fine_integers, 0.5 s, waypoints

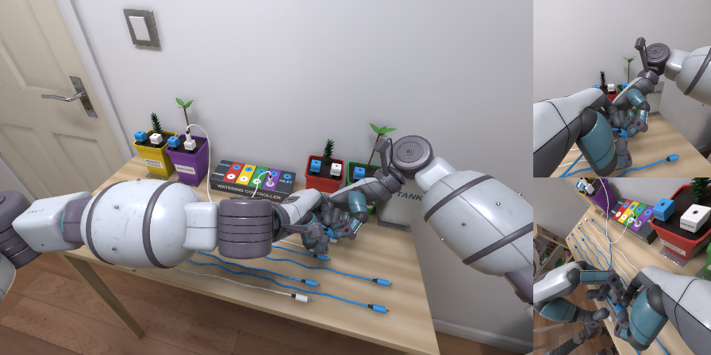R 704 -97 109, -88 21 -43, 46 63 -63, 0, tips 25 44 133, 28 71 135, 9 56 79. L 703 -80 127, 14 -56 -82, -99 -3 -15, 12, tips 24 -35 133, 26 -81 135, 8 -54 92. Base. Camera 334 -27 578, 74 18 -65, 25 -97 2
70400,-9693,10879,-9823,-17755,3407,0,2483,4427,13330,2796,7112,13526,884,5592,7859,70312,-8038,12671,19177,-19502,7511,1248,2389,-3506,13309,2591,-8143,13540,828,-5445,9242,0,0,0

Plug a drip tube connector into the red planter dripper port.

70406,-9645,10919,-9814,-17769,3402,19,2794,6092,12437,3002,5618,12717,888,5569,7873,70754,-9030,11272,17666,-19747,6144,536,2393,-3983,13314,2591,-7806,13536,875,-5457,9299,0,15,0
